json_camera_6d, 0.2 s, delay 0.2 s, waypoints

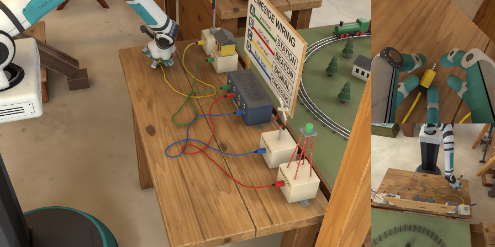R -110 -273 1812, -18 21 96, 98 11 16, 44, tips 0 -30 146, 28 -9 146, 18 24 146, -18 24 147, -28 -9 146. Base. Camera 997, 0 -76 -65
{"arm": {"position": [-0.110, -0.273, 1.812], "rotation": [0.076, -0.971, 0.228, 0.980, 0.115, 0.163], "gripper": 0.044, "thumb": [0.000, -0.030, 0.146], "index": [0.028, -0.009, 0.146], "middle": [0.018, 0.024, 0.146], "ring": [-0.018, 0.024, 0.147], "little": [-0.028, -0.009, 0.146]}, "base": [0.000, 0.000, 0.000]}

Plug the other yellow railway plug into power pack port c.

{"arm": {"position": [-0.110, -0.266, 1.817], "rotation": [0.077, -0.971, 0.228, 0.980, 0.115, 0.161], "gripper": 0.014, "thumb": [0.000, -0.014, 0.139], "index": [0.008, -0.002, 0.136], "middle": [0.005, 0.006, 0.136], "ring": [-0.005, 0.006, 0.136], "little": [-0.008, -0.002, 0.136]}, "base": [0.000, 0.000, 0.000]}
